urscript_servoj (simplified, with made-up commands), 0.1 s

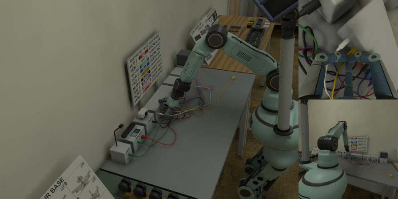R joints -9 45 104 60 -8 16, 600 70 845, 50 -3 -87, 31 -93 21, 0, tips 0 -9 134, 6 3 130, -6 6 134. Torso joints 303. Base. Camera -65 1486 1977, 40 -73 -55, -90 -42 -9
servoj([-0.1552, 0.7848, 1.8128, 1.0440, -0.1410, 0.2720])
rq_move(255)
set_thumb([0.000, -0.009, 0.134])
set_index([0.006, 0.003, 0.130])
set_middle([-0.006, 0.006, 0.134])
set_torso([0.303])
set_base([0.000, 0.000, 0.0000])

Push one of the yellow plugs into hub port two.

servoj([-0.1555, 0.7844, 1.8149, 1.0349, -0.1424, 0.2816])
set_thumb([0.000, 0.000, 0.128])
set_index([0.001, 0.001, 0.126])
set_middle([0.004, -0.003, 0.126])
set_base([0.000, 0.000, -0.0001])
